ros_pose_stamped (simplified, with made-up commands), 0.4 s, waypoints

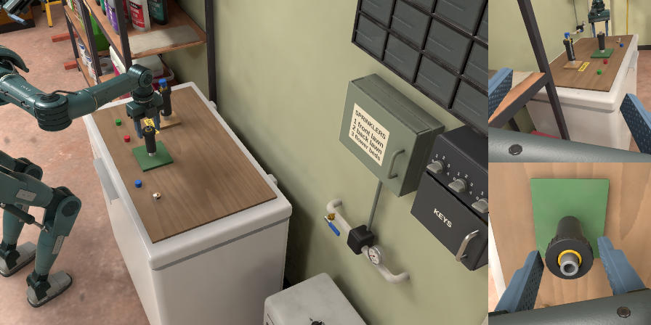R 337 -534 125, 0 0 -100, 99 -16 0, 56. L 438 229 277, 7 -99 -7, -91 -4 -41, 110. Base. Camera -461 -1615 1142, 57 48 -66, 65 -76 1
right_pose: {position: {x: 0.3373, y: -0.5336, z: 0.1254}, orientation: {x: 0.762, y: 0.648, z: 0.000, w: 0.000}}
right_gripper: {position: 0.0560}
left_pose: {position: {x: 0.4379, y: 0.2292, z: 0.2774}, orientation: {x: 0.419, y: -0.599, z: 0.586, w: 0.349}}
left_gripper: {position: 0.1100}
base: {forward: 0.0000, left: 0.0000, turn_left: 0.000}

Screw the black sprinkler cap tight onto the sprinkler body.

right_pose: {position: {x: 0.3374, y: -0.5340, z: 0.1258}, orientation: {x: 0.515, y: 0.857, z: 0.000, w: 0.001}}
left_pose: {position: {x: 0.4380, y: 0.2291, z: 0.2773}, orientation: {x: 0.419, y: -0.599, z: 0.586, w: 0.349}}
